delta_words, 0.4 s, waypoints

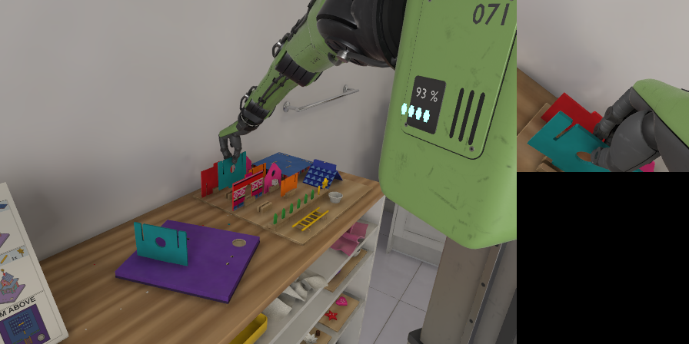R -68 421 1083, 6 99 12, -79 -3 62, 0, tips 15 39 124, 24 54 126, 6 54 125, -10 41 59. Base. Camera 1439, 1 39 92, 100 -3 0

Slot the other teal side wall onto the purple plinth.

R up 25 tipaway 0t501510496i499494498m500495498r500502497 B500500500
